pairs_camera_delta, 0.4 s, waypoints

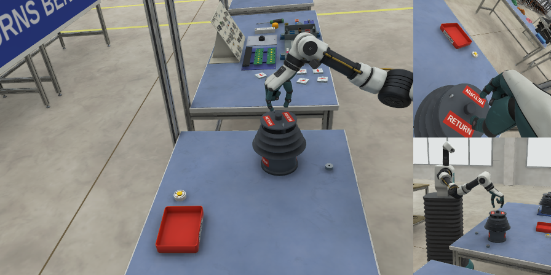R 249 -110 1306, 12 82 55, -96 24 -15, 23, tips 15 21 124, 15 73 125, 6 43 74, -10 40 66, -21 38 59. Base. Camera 923, -12 -82 -56

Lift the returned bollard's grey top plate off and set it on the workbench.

position x=+2 y=-2 z=+2 rotation rx=-0.1 ry=+0.0 rz=+0.0 grip=-1 thumb thumb_x=+0 thumb_y=+0 thumb_z=+0 index index_x=+0 index_y=+0 index_z=+0 middle middle_x=+0 middle_y=+0 middle_z=+0 ring ring_x=+0 ring_y=+0 ring_z=-1 little little_x=+0 little_y=+0 little_z=+0 | base forward=+6 left=+8 turn_left=-0.6
